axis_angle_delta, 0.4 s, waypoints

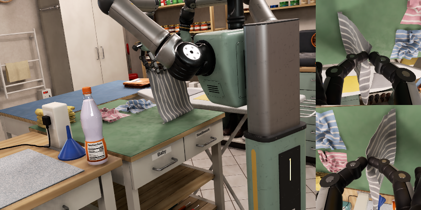R 589 -105 1147, 17 19 -97, -94 -26 -22, 0, tips 0 -10 145, 23 84 142, 0 7 147, -23 84 142. L 521 129 1143, 23 -8 -97, 95 25 20, 0, tips 0 9 146, 23 -84 142, 0 -8 148, -23 -84 142. Base. Camera -897 942 1347, 84 -50 -24, -53 -84 -10

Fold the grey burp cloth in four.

right position: -5.1 -1.4 3.9; rotation: -0.19 0.98 0.02 1.7; thumb: 0.0 0.6 -0.2; index: 0.0 0.1 0.0; middle: 0.0 -1.0 -0.4; ring: 0.0 0.0 0.0
left position: -4.9 -1.4 3.9; rotation: -0.16 0.99 0.04 1.9; thumb: 0.0 -0.7 -0.3; index: 0.0 0.1 0.0; middle: 0.0 1.1 -0.5; ring: 0.0 0.1 0.0
base: 0.0 0.0 0.0
